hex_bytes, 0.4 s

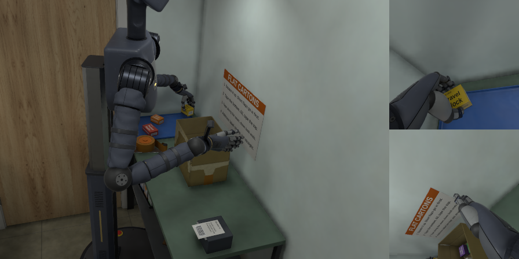R 169 769 1349, 2 3 100, 95 32 -3, 30, tips 56 104 74, 27 143 97, 4 154 102, -18 145 98, -40 125 83. L 42 1060 2107, 10 98 -18, -77 -3 -64, 44, tips 16 -17 125, 21 -76 125, 4 -76 125, -13 -76 122, -28 -90 109. Base. Camera 1153, 4 50 87, 100 -8 0

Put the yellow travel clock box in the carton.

800800800800800800B0E80080080080080080080080080080080080080080080082C80972F800800800B2E800800800800800800800800800800800800800800800800800800
